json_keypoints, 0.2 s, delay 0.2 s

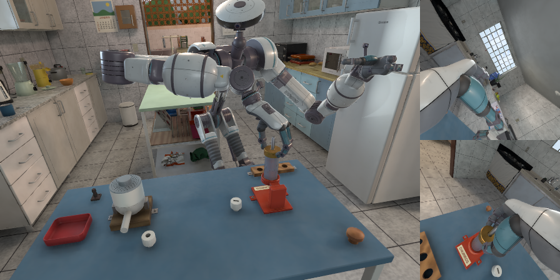R 684 -249 1012, -2 6 -100, 98 21 -1, 47, tips 21 24 153, 34 91 154, 9 91 154. L 737 104 1262, 1 -99 17, -100 -2 -8, 119, tips 21 14 152, 30 -130 154, 6 -130 154. Camera 1193 -757 1388, -80 42 -44, 49 87 -5
{"right": {"points": [686.5, -256.4, 1131.7, 651.3, -256.4, 1012.2, 716.5, -242.1, 1011.6], "thumb": [21.4, 24.0, 153.1], "index": [34.4, 91.4, 154.5], "middle": [8.8, 90.9, 153.8]}, "left": {"points": [736.5, 222.6, 1242.4, 668.0, 102.9, 1256.8, 806.6, 105.7, 1267.8], "thumb": [21.4, 13.5, 151.9], "index": [29.9, -129.6, 153.6], "middle": [5.8, -130.1, 154.5]}}

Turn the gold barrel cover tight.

{"right": {"points": [681.8, -256.0, 1127.7, 661.1, -237.3, 1008.1, 706.6, -261.8, 1007.6], "thumb": [25.4, 61.6, 141.9], "index": [31.6, 71.4, 149.7], "middle": [8.4, 72.8, 148.1]}, "left": {"points": [737.0, 222.3, 1242.1, 668.5, 102.6, 1256.5, 807.0, 105.4, 1267.5], "thumb": [21.3, 13.5, 151.9], "index": [30.0, -129.5, 153.6]}}
